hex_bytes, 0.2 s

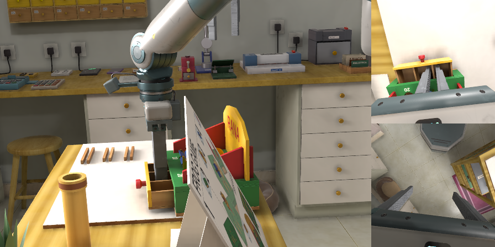R 118 157 1680, 0 100 0, -58 0 -82, 128. L -64 374 978, 0 100 0, -11 0 99, 16. Base. Camera 406, -1 26 97, 100 4 0

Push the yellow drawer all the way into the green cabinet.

8008008008008008000008037FD75B800800800DF6800800800
